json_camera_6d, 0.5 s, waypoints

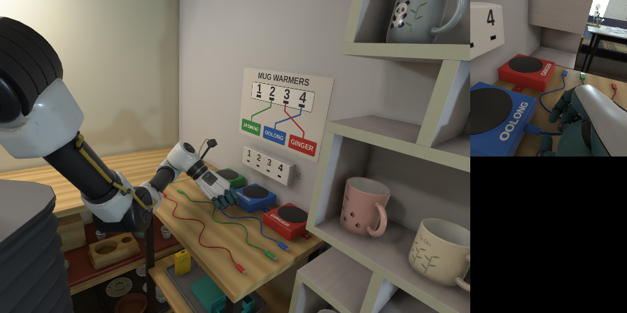R -10 152 867, 41 76 51, 62 18 -76, 9, tips 18 30 106, 18 64 107, 6 43 74, -10 40 65, -21 39 60. Base. Camera 472, 8 -93 -35
{"arm": {"position": [-0.010, 0.152, 0.867], "rotation": [0.666, -0.631, 0.397, 0.623, 0.177, -0.762], "gripper": 0.009, "thumb": [0.018, 0.030, 0.106], "index": [0.018, 0.064, 0.107], "middle": [0.006, 0.043, 0.074], "ring": [-0.010, 0.040, 0.065], "little": [-0.021, 0.039, 0.060]}, "base": [0.000, 0.000, 0.000]}

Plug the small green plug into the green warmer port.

{"arm": {"position": [-0.040, 0.125, 0.862], "rotation": [0.512, -0.676, 0.530, 0.795, 0.138, -0.591], "gripper": 0.009, "thumb": [0.018, 0.030, 0.107], "index": [0.018, 0.064, 0.108], "middle": [0.006, 0.043, 0.075], "ring": [-0.010, 0.040, 0.066], "little": [-0.021, 0.039, 0.060]}, "base": [0.000, 0.000, 0.000]}
